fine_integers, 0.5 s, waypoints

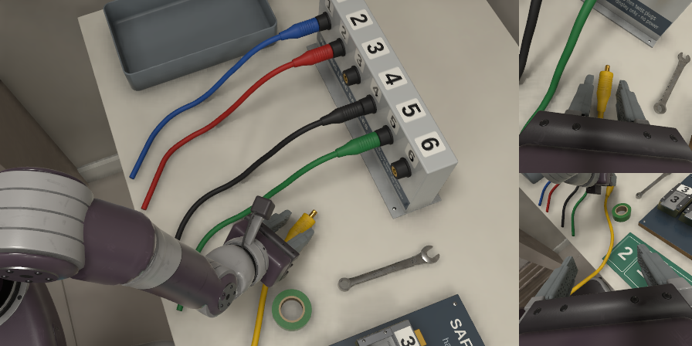R 309 -55 939, 34 72 -61, 89 -45 -4, 94. L 483 228 846, 61 43 -66, 59 -81 2, 37. Camera 417 -37 1690, 3 40 -91, 98 -19 -5
30886,-5527,93878,-20961,-12629,-10013,9400,48276,22848,84575,-25241,-8429,-11570,3687

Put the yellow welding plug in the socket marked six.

30883,-5528,93831,-20954,-12627,-10022,9400,49180,23278,82175,-25280,-8441,-11622,3687
